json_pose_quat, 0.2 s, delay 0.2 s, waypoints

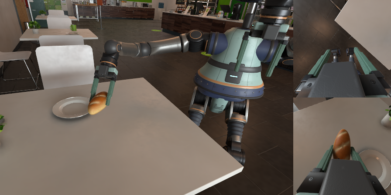R 587 -511 104, 64 9 -76, 13 -99 -1, 54. L 474 -12 285, 0 0 -100, 0 -100 0, 80. Camera 1077 -166 449, -84 -26 -48, -33 94 6
{"right": {"position": [0.587, -0.511, 0.104], "rotation": [0.026, -0.937, -0.063, -0.343], "gripper": 0.054}, "left": {"position": [0.474, -0.012, 0.285], "rotation": [0.000, 1.000, 0.001, 0.000], "gripper": 0.080}}

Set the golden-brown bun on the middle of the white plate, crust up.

{"right": {"position": [0.564, -0.605, 0.098], "rotation": [0.009, -0.939, -0.018, -0.343], "gripper": 0.053}}
